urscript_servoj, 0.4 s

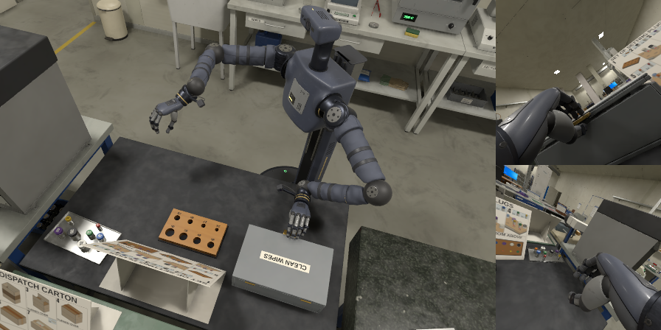R joints 89 30 -83 88 -141 58 -110, 714 -69 1073, 39 19 -90, 91 3 40, 30, tips 15 24 125, 21 69 126, 4 69 125, -12 70 122, -27 72 109. L joints 37 79 -93 127 -40 -110 125, 403 483 906, 58 63 -52, -35 -38 -86, 16, tips 15 -31 124, 21 -62 125, 4 -63 125, -12 -63 122, -28 -64 109. Torso joints 669. Base. Camera 857 894 2005, -32 -55 -77, -90 43 6
servoj([1.5571, 0.5251, -1.4444, 1.5421, -2.4550, 1.0046, -1.9187]) # right
rq_move(177) # right
set_thumb([0.015, 0.024, 0.125]) # right
set_index([0.021, 0.069, 0.126]) # right
set_middle([0.004, 0.069, 0.125]) # right
set_ring([-0.012, 0.070, 0.122]) # right
set_little([-0.027, 0.072, 0.109]) # right
servoj([0.6484, 1.3830, -1.6195, 2.2080, -0.6991, -1.9190, 2.1738]) # left
rq_move(212) # left
set_thumb([0.015, -0.031, 0.124]) # left
set_index([0.021, -0.062, 0.125]) # left
set_middle([0.004, -0.063, 0.125]) # left
set_ring([-0.012, -0.063, 0.122]) # left
set_little([-0.028, -0.064, 0.109]) # left
set_torso([0.669])
set_base([0.000, 0.000, 0.0000])

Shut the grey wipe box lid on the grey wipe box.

servoj([1.5575, 0.5211, -1.4449, 1.5371, -2.4541, 1.0046, -1.9203]) # right
set_thumb([0.015, 0.025, 0.125]) # right
set_little([-0.027, 0.071, 0.109]) # right
servoj([0.6456, 1.3781, -1.6205, 2.1958, -0.6911, -1.9079, 2.1821]) # left
rq_move(220) # left
set_index([0.021, -0.060, 0.125]) # left
set_middle([0.005, -0.059, 0.125]) # left
set_little([-0.028, -0.065, 0.109]) # left
set_base([0.000, 0.000, -0.0006])
